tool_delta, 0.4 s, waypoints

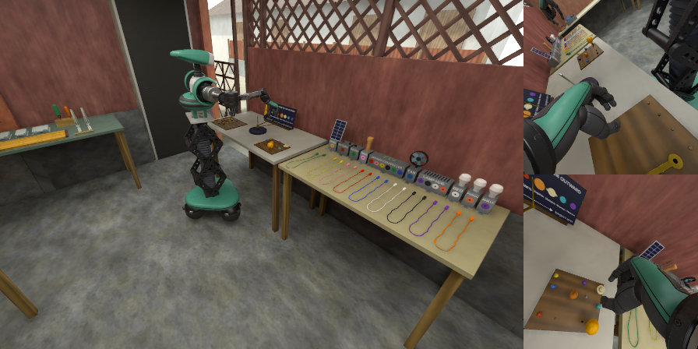R 81 587 1849, 0 100 0, 91 0 42, 20, tips 15 22 125, 15 72 125, 6 43 74, -10 40 66, -21 39 60. L -309 731 2345, -8 99 -11, -50 5 86, 28, tips 15 -25 124, 24 -68 125, 6 -69 125, -10 -41 66, -22 -39 60. Base. Camera 1659, -1 53 85, 100 1 0

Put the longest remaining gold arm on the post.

R500500500500500500501t500501500i500500500m500500500r500500500l501500499 L555608565497492521499t500500500i500500500m500500500l500500500 B500500500
